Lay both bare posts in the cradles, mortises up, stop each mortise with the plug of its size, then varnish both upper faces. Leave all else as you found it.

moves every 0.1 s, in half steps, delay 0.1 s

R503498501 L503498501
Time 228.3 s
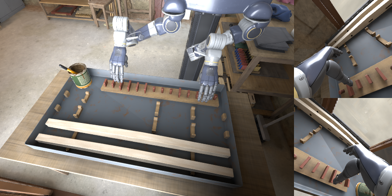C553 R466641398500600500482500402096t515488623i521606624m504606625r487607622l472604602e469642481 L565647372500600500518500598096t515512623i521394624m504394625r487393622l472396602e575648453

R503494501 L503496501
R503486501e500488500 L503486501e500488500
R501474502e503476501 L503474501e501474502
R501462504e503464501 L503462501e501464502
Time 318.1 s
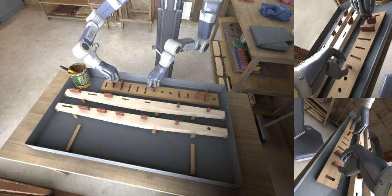C553 R444665409501600500598499482022t515528625i524566626m506565626r490540566l479539560e417612486 L508665398500600500570500571026t515474624i524433625m506432625r490460566l478461560e583641463

R501522502 L502526499t500491500
R501524502t500506500i500494500m500494500 L501526502t500497500i500505500m500505500
R503518501t500506500i500494500m500494500 L501518502t500497500i500505500m500505500
R503510501498498501500t500504500i500494500m500494500 L503510501t500501500i500501500m501500500
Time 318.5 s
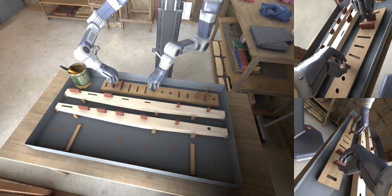C553 R443670409501600500598499482011t515534625i524560626m506559626r490540566l479539560e419614486 L508670398500600500570500571014t515467624i524438625m506437625r490460566l478461560e583641465

Rt500503499i500498499m500498499 Lt500495499i500502499m500502499r500500499l500500499
Rt501509497i499497498m500498498r500500499l500500499 L501500502t501490497i499504498m500503498r500500497l501500497
Rt502515495i499496498m499496497r500500497l500500497 Lt501488497i499505498m500505498
R501494502t502515495i498494498m499494497l501500497 L501492502t501490497m500505498r500500497l501499497
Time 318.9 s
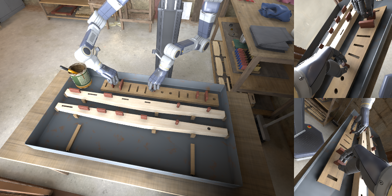C553 R444671409500600499599500483009t515534625i524558626m507558626r490540566l479539559e419614486 L508672398500600500570500571011t515465624i524440625m506439625r490460565l479461559e583641465

R503486501r500500497 L503480501i499505498r500500497l501500498
R503466501r500500497l501501497e487484499 L503460501m500506498l500500498
R501442502t501513496e480474499 L501436502r500500497l500500498
R502434499500504500500i499492497r500500497l500500498 L509424494i499505499l500500498
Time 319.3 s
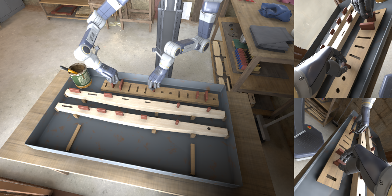C553 R444668409500600500599500483007t515536624i523559626m506558626r490540562l479539556e418613486 L508667398500600500570500571009t515464623i523441624m506439625r491460561l479460555e583641463

R507438495500510500500r500500497l500500498 L521426483r500500497l500499498
R512454487500520500500 L539444463
R519476477500532500500 L560468441
R526492468500544500500i499493498r500501498l500501498 L576486426r499499499l500499498
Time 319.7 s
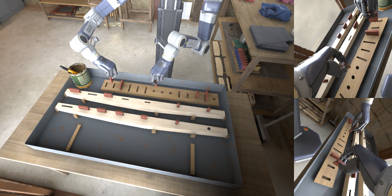C553 R445655408500600500597500475007t515536625i524558625m506558626r490540559l479540553e416610487 L512652394500600500570500571009t515465624i523441625m507440625r491460558l479459553e581641455

R528498463500552500500e515518505 L586496420
R529498460500556500500e515518505 L589500416
R531498459500558500500r499501499l500501499e518522501 L588500415r500499499
R530498462500558500500e520524496 L587500415e521488451
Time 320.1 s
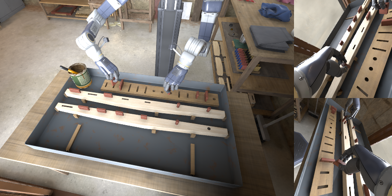C553 R450654399500600500580500441007t515536625i524558626m506558626r490541557l479541551e419613488 L530650376500600500570500571009t515465624i523441625m507440625r490459557l478458551e582640449

R530498462500556500500e521524489 L587500415
R531498459498556501500r500502499 L589498416t500490497r500498499
R531498459498558501500 L589498416
R530498462500558500500 L587498415
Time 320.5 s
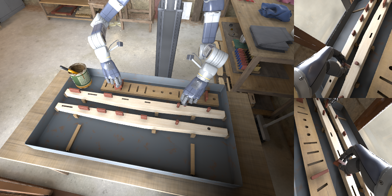C553 R456654390500600500548500412007t515536625i524558626m506558626r490542556l478541551e424619485 L549650357500600501570500571009t515465624i523441625m507440625r490458556l478458551e587636437

R527500461500558500500 L587498415
R525500462498556501500 L580502425
R525498466498550501500 L565508437
R520498475500540500500 L547514455
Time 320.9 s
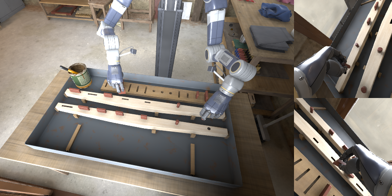C553 R463654381500600500506500400007t515536625i524558626m506558626r490543556l478541551e432626476 L568651338500600501571500571009t515465624i523441625m507440625r490457556l478458551e593629424

R513498484500528500500 L526516479497500499500
R505500491498516501500 L510512494
R501500497
hold
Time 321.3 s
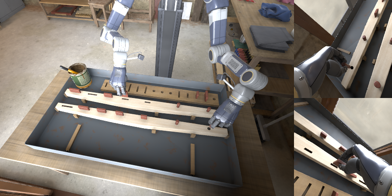C553 R466654376500600500483500401007t515536625i524558626m506558626r490543556l478541551e437629469 L575654331500600500571500571009t515465624i523441625m507440625r490457556l478458551e595626420

hold
hold
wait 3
R497500503 L496498501
hold
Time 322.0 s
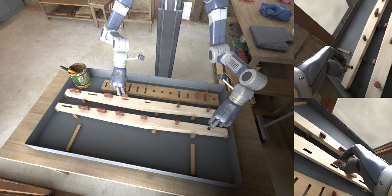C553 R466654376500600499483499401007t515536625i524558626m506558626r490543556l478541551e437629469 L575654331500600500570500571009t515465624i523441625m507440625r490457556l478458551e595626420

hold
R501498502
hold
hold
R501504504 L501504504499500503500
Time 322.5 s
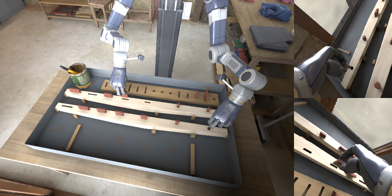C553 R466654376500600499483499401007t515536625i524558626m506558626r490543556l478541551e437629469 L574654331500600500570500571009t515465624i523441625m507440625r490457556l478458551e594626420

R501508504500498500500 L502508506497500503500
R501514504e496500501 L503516507497500503500
R503520503500498500500e500500504 L504520505497500503500
R501518502 L503520503496500501500
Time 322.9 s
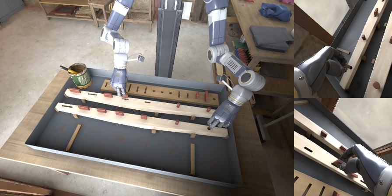C553 R466657376500600499484499401007t515536625i524558626m506558626r490543556l478541551e437629470 L575657332498600498570503571009t515465624i523441625m507440625r490457556l478458551e594628422

R501514502 L501516502
R501514502 L499512503
R499512503 L499510503
R499508503 L501508502
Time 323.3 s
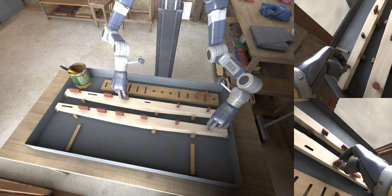C553 R466660376500600499484499401007t515536625i524558626m506558625r490543556l478541551e438630472 L575660332497600497570504571009t515465624i523441625m507440625r490457556l478458551e594629424

R501506502 L501508502
R501506502
L499504503
hold
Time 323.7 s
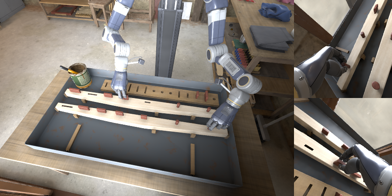C553 R466661376500600499484499401007t515536625i524558626m506558625r490543556l478541551e439630472 L575661331497600497570504571009t515465624i523441625m507440625r490457556l478458551e594629424

hold
R501506502t502516494i498491496m500492496r500500501l500500501 Lt500493498i500503499m499504498
R501510502t503527488i497485494m500487493 L501500502t500498500i500501500m500501500
R501516504t505534483i496482492m499484491 L501490502t500501500i500499500m500499500
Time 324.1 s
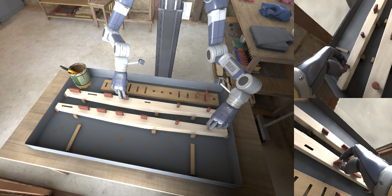C553 R466661376500600499484499401007t515536624i524557625m506557625r490543556l478542551e439630473 L575661332497600497570504571009t515465624i524441625m506440625r490457556l478458551e594629424

R500524504t505535483 L498480501t500502500i500498500m501498500
R500530504t505534483r500500499 L493474494t500503500i500497500m500497500
R500530504m500484492 L486474486t500503500i500496500m500496500
R498526505 L482484481m500497500
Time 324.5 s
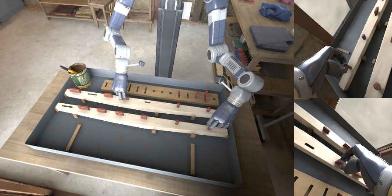C553 R467665376500600499485499401006t514537624i520558625m505557625r490543556l478542551e440631474 L574657331497600497570504571015t515468624i524438625m507437625r490457556l478458551e594628423

R500520504 L482496481t500503500i500497500r500502504l500500503
R501518504 L489508489t500503500m500499500r500501503l500501503
L497520499r500502507l501502506
L501526502i500499500r500501504l500501504
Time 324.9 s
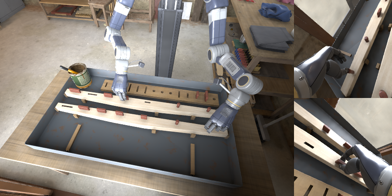C553 R466666376500600498484498401006t515536624i521557625m510557625r490543556l478542551e441632475 L571657327497600497570504571021t515470624i524435625m507434625r490458559l478459554e593626419

L501534504t500503501r500500503
L501534504t499504501r500500502l500500502
L502530506t499505501
L501522504t498506501
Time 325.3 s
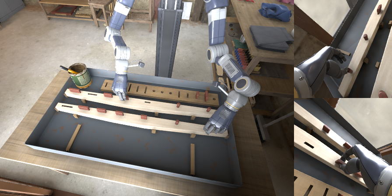C553 R466666376500600498484498401006t515537624i521557625m509557625r490543556l478542551e441632475 L571661328497600496570504571020t516469623i524434625m507434625r490459564l478460558e593627420

Lt498506502r500501501l501501501
L500520504t498507502
Lt497507502
Rt504527488i500486494m497487494 Lt497509502i500499500m500499500
R501514504t501509497i500495498m498496498 L501518504t497510502r500500501
R501508504t500499500i499501500m500501500 L501512504t498511502
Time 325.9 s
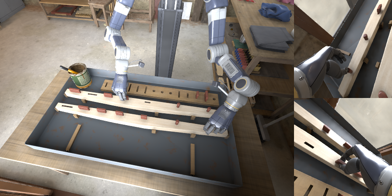C553 R466666377500600498484498401006t515537624i521557625m509557625r490543556l478542551e441632475 L571661328498600496570504571021t516470624i524434625m507434625r490460565l479461559e593627420

R503490503t500498500i499502500m501502500 L502490506t498510502
R506468504503498501500t500497500i499502500m501502500 L505464507
R522456506500492500500t500496500i499503500m501503500e481486480 L514440507t500502500
R540460508498484501500t500494500i501505500m500505500r500498503l500499501 L526434511t501495499
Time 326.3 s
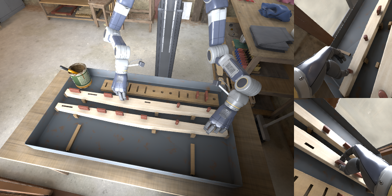C553 R467663377500600500485500401011t515534624i521560625m509560625r490543556l478542551e440631473 L572658328498600497570503571032t513480626i524433625m507433625r490460566l479461559e593627420

R570478508500474500500r500498506l501497503 L540454514t502494499
R595494507500464500500m498503500r500500505l501498505 L551478514
R611500507500458500500i501502500r500500503l501499503e502492456 L558494515
R616500509500456500500t501500500i501501500r500500502l500500502e502488445 L561500516
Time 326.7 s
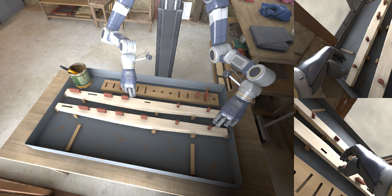C553 R481658378500600499504499400022t514528624i522564625m509565625r490541561l478539554e438629467 L580648330498600497570504571027t515475625i524433625m507433625r490460566l479461559e596625419

R619500510500456500500m499500500r500500502l500500502e508486439 L559500519
R619498510499456498500i501500500r500500502e516484433 L559500519
R619498510499454498500r500500502l501500502e521480429 L561500518
R619500510499454498500e530478425 L559500519l500500501
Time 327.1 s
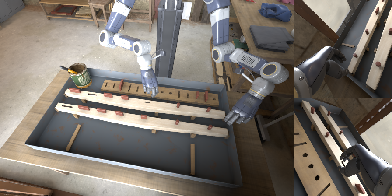C553 R508658380499600500538500407022t515528624i523565625m507565625r490541563l478539557e440626454 L593648334497600497570504571026t515474625i524433625m507433625r490460566l479461559e601625421

R619500510500456500500r500499501l500500502e538474424 L559498517
R617500511500456500500r500499501e547472425 L559498517
R617498511499456498500r500499501l500500501e555468428 L559498517
R618498508499456498500e563466431 L559498517
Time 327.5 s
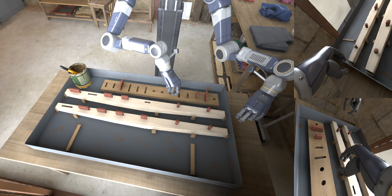C553 R535658382499600500568501426022t515528624i524565625m507565625r490541565l478539559e449620436 L607648337497600497570504571026t515474625i524433625m507433625r490460566l479461560e605624422

R618498508499454498500e573464436 L559498519
R616500509499454498500e583462443 L557498518
R613500508499456498500e592462454 L554498517
R609502508499458498500e597464467 L549498515
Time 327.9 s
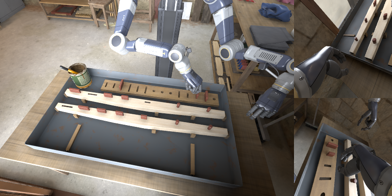C553 R562658383499600500589501454022t515528624i524565625m507565625r490540566l479539560e465612421 L621648341497600497570504571026t515474625i524433625m507433625r490460566l479461560e610622423

R592516508499466498500e590476483 L535498512
R569530505499474498500e575488498 L519498510
R538532502499484498500 L507498506
R513524499499494498500
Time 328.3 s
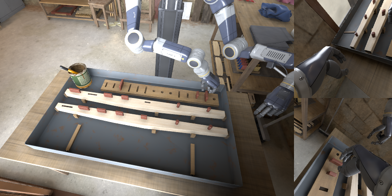C553 R583662385499600500598501480022t515528624i524565625m507565625r490540566l479539560e485606417 L629648343497600497570504571026t515474625i524433625m507433625r490460566l479461560e614620423

R500514500
hold
hold
hold
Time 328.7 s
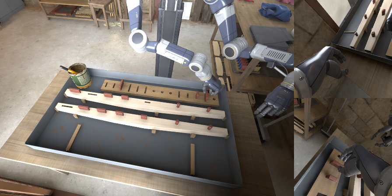C553 R585665385500600500598500483022t515528624i524565625m507565625r490540566l479539560e488607418 L629648343497600497570504571026t515474625i524433625m507433625r490460566l479461560e614620423

R497498503
hold
R497504503
R499510503t500504500i500496500m500496500
R499518503
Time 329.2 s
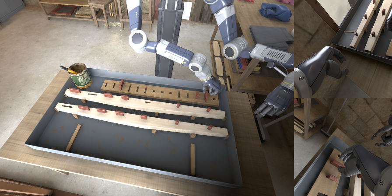C553 R585666385500600500598500483022t515528624i524565625m507565625r490540566l479539560e488607418 L629648343497600497570504571026t515474625i524433625m507433625r490460566l479461560e614620423

R497524503t500504500i500495500m500495500
R497522503t500504500i500495500m500495500
R497512503t500504500i500495500m500495500
R496504501t500504500i500495500m500495500
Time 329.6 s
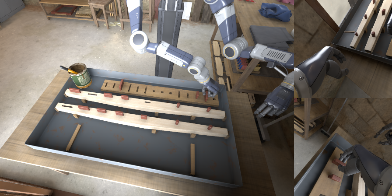C553 R585671385500600500598500483010t515533624i524558626m507558625r490540566l479539560e489609420 L629648343497600497570504571026t515474625i524433625m507433625r490460566l479461560e614620423

Rt500501500i500499500m500499500
Rt500506498i499498499m499498499r500500499l500500499
Rt501511496i499496498m499496498r500500497l501500497
R499488503t501513495i499494497m499495497
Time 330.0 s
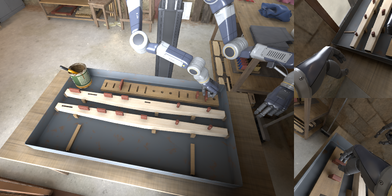C553 R584671385500600500598500483009t515534624i524558626m506558625r490540565l478539559e489609420 L629648343497600497570504571026t515474625i524433625m507433625r490460566l479461560e614620423

R499470503t501512496i499494498r500500497l501501497
R498444501t501512496i499493498m500494497r500500497l501501497
R494426502e485472480
R480424504500504500500r500500497l500500498e470474480
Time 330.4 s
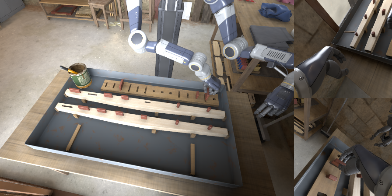C553 R584662385500600500598500483007t515535624i524557625m506558625r490540561l479540555e487607418 L629648343497600497570504571026t515474625i524433625m507433625r490460566l479461560e614620423

R458434504500510500500
R425458502502520499500r500501497l500500498
R399480502502528499500
R384494502500530500500e400528530
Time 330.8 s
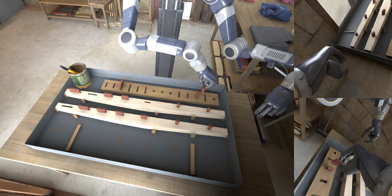C553 R572651385500600500596500471007t515535624i524557625m506558625r491541558l479540553e476605416 L629648343497600497570504571026t515474625i524433625m507433625r490460566l479461560e614620423

R376498503501532502500r499501499l500501499e400528540
R373500502501534502500e405530553
R373502502501534502500e411530564
R373502502501534502500r500501499l500501499e421528571
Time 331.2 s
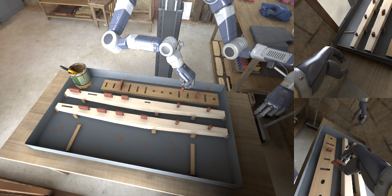C553 R545650385500600499585499448007t515535624i524557625m506558625r490542557l479541552e453612425 L629648343497600497570504571026t515474625i524433625m507433625r490460566l479461560e614620423

R373500502500532500500e428526579
R373500502500532500500e436522582
R373502502503534501500e445516583
R373502502503534501500e454512583
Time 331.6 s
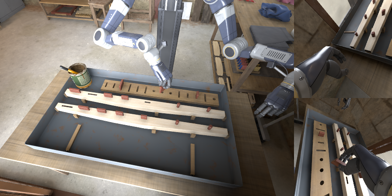C553 R517650385501600499569499428007t515535624i524557625m506558625r490542556l478542551e436618444 L629648343497600497570504571026t515474625i524433625m507433625r490460566l479461560e614620423

R373502502501534502500e463508584
R373500502501532502500
R375500501501532502500
R375500501501534502500
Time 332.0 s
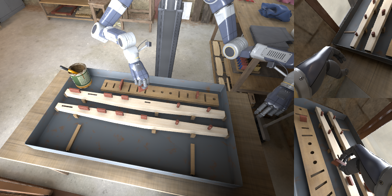C553 R489650385501600500548499412007t515535624i524557625m506558625r490542556l478542551e428621463 L629648343497600497570504571026t515474625i524433625m507433625r490460566l479461560e614620423

R373500502501534502500e484494562
R373500502500534500500e483490554
R375500501500534500500
R375500501500532500500
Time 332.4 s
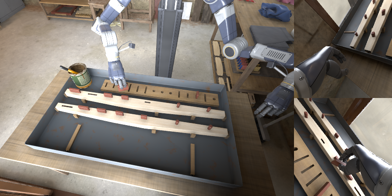C553 R461651385501600500523500403007t515535624i524557625m506558625r490542556l478542551e424620478 L629648343497600497570504571026t515474625i524433625m507433625r490460566l479461560e614620423

R374498499501532502500
R375500501501534502500e491488521
R380502501500534500500e489486515
R395506502500528500500
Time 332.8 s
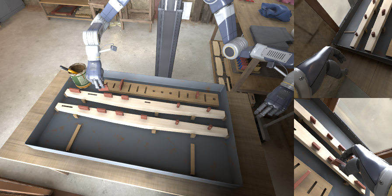C553 R433651385500600500498500400007t515535624i524557625m506558625r490542556l478542551e423618486 L629648343497600497570504571026t515474625i524433625m507433625r490460566l479461560e614620423

R416510501501522502500
R449514501499514503500
R477516501498506501500
R493510503
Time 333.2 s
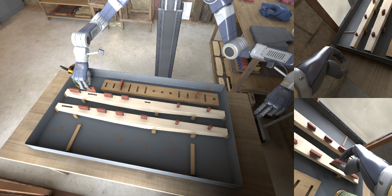C553 R417653385500600500483500401007t515535624i524557625m506558625r490542556l478542551e422617487 L629648343498600497570504571026t515474625i524433625m507433625r490460566l479461560e614620423

hold
hold
Rt502512497i498493497r500501500
hold
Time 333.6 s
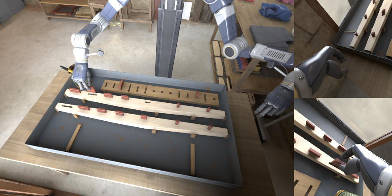C553 R416654385500600500483500401007t515535624i524557625m506558625r490542556l478542551e423618488 L629648343498600497570504571026t515474625i524433625m507433625r490460566l479461560e614620423

hold
R502502499500502500500
R502508499498504501500
R502514499498504501500
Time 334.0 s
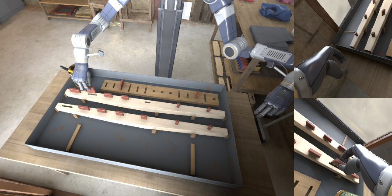C553 R417655385500600500482500402007t515535624i524557625m506557625r490543556l478542551e423618487 L629648343498600497570504571026t515474625i524433625m507433625r490460566l479461560e614620423

R501518502
R501520502500502500500
R501516502
R501512502
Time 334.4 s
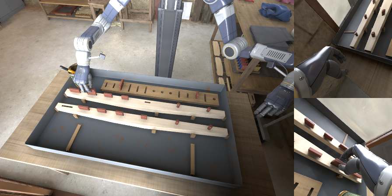C553 R417659384500600499480499402007t515535624i524557625m506557625r490543556l478542551e425620488 L629648343498600497570504571026t515474625i524433625m507433625r490460566l479461560e614620423

R499510503
R499512503
R499512503
hold
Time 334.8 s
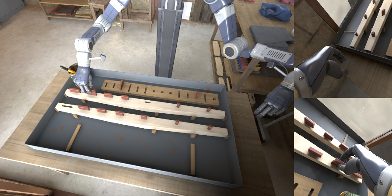C553 R417660384500600498480498402007t516534624i524556625m506557624r490543556l478542551e426621488 L629648343497600497570504571026t515474625i524433625m507433625r490460566l479461560e614620423

R499510503
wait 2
R499504503
R499498503
R499488503
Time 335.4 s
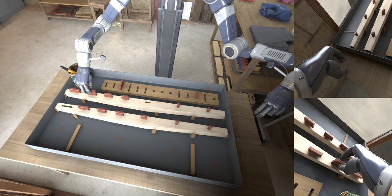C553 R417660384500600499480499402007t516534624i524556625m506557624r490543556l478542551e426621488 L629648343497600497570504571026t515474625i524433625m507433625r490460566l479461560e614620423

R499478503e487488499
R501478502t501513495i499494498m500496498
R501484502
R501492502
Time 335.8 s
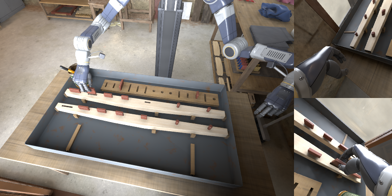C553 R417657384500600499480499402007t516534624i524556625m506557624r490543556l478542551e424619488 L629648343498600497570504571026t515474625i524433625m507433625r490460566l479461560e614620423

hold
hold
hold
hold
R501502504498500501500
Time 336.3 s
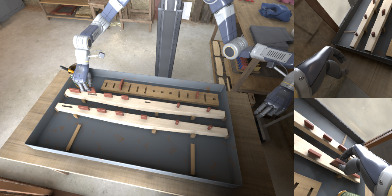C553 R417656384500600499480499402007t516535624i524557625m507558625r490543556l478542551e424619488 L629648343498600497570504571026t515474625i524433625m507433625r490460566l479461560e614620423

R501504504494500502500
R500508506494500502500
R500512504494500502500
R501512504
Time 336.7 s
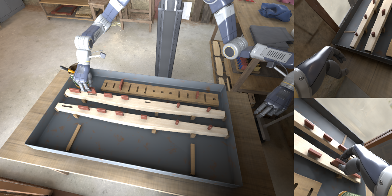C553 R417657385499600496480496402007t516535624i524557625m507558625r490543556l478542551e426621489 L629648343497600497570504571026t515474625i524433625m507433625r490460566l479461560e614620423

R501512502
R499510503
R501510502
R501508502
